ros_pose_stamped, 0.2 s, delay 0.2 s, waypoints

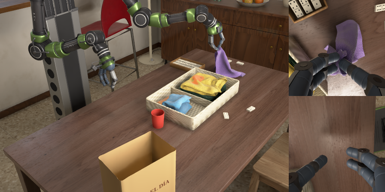R 404 -170 153, 0 0 -100, -98 17 0, 33, tips 0 -25 146, 12 25 146, -12 24 146. L 691 483 177, 17 7 -98, 57 81 15, 0, tips 0 11 145, 12 -4 146, -12 -5 147. Base. Camera 1334 -1145 864, -51 69 -51, 82 57 -4
right_pose: {position: {x: 0.4036, y: -0.1695, z: 0.1527}, orientation: {x: 0.642, y: -0.766, z: -0.001, w: 0.001}}
right_gripper: {position: 0.0327}
right_thumb: {thumb_x: 0.0000, thumb_y: -0.0254, thumb_z: 0.1457}
right_index: {index_x: 0.0115, index_y: 0.0245, index_z: 0.1464}
right_middle: {middle_x: -0.0115, middle_y: 0.0242, middle_z: 0.1464}
left_pose: {position: {x: 0.6912, y: 0.4828, z: 0.1771}, orientation: {x: 0.306, y: 0.948, z: 0.057, w: 0.069}}
left_gripper: {position: 0.0000}
left_thumb: {thumb_x: 0.0000, thumb_y: 0.0114, thumb_z: 0.1448}
left_index: {index_x: 0.0115, index_y: -0.0040, index_z: 0.1460}
left_middle: {middle_x: -0.0115, middle_y: -0.0051, middle_z: 0.1467}
base: {forward: 0.0000, left: 0.0000, turn_left: 0.000}

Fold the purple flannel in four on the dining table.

right_pose: {position: {x: 0.4012, y: -0.1754, z: 0.1525}, orientation: {x: 0.637, y: -0.771, z: 0.003, w: 0.003}}
right_gripper: {position: 0.0328}
right_thumb: {thumb_x: 0.0000, thumb_y: -0.0253, thumb_z: 0.1454}
right_index: {index_x: 0.0115, index_y: 0.0242, index_z: 0.1465}
right_middle: {middle_x: -0.0115, middle_y: 0.0250, middle_z: 0.1466}
left_pose: {position: {x: 0.6942, y: 0.4835, z: 0.2639}, orientation: {x: 0.342, y: 0.931, z: 0.085, w: 0.097}}
left_thumb: {thumb_x: 0.0000, thumb_y: -0.0175, thumb_z: 0.1268}
left_index: {index_x: 0.0115, index_y: 0.0186, index_z: 0.1326}
left_middle: {middle_x: -0.0115, middle_y: 0.0195, middle_z: 0.1324}
